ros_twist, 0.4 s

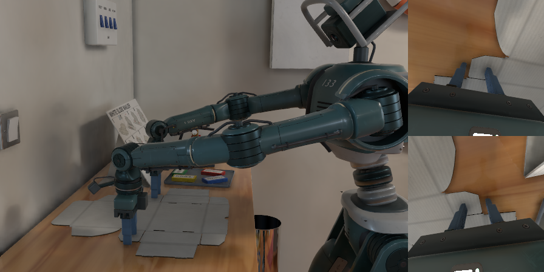R 605 -179 15, 1 8 -100, -4 -100 -8, 43. L 619 164 15, 1 -8 -100, -4 -100 8, 43. Base. Camera 387 1220 480, 4 -98 -19, -100 -5 1

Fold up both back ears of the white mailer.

right_twist: {linear: {x: 0.001, y: 0.015, z: 0.001}, angular: {x: 0.00, y: 0.00, z: 0.00}}
right_gripper: {position: 0.042}
left_twist: {linear: {x: -0.001, y: -0.014, z: 0.002}, angular: {x: 0.00, y: 0.00, z: 0.00}}
left_gripper: {position: 0.042}
cmd_vel: {linear: {x: 0.000, y: 0.000}, angular: {z: 0.000}}
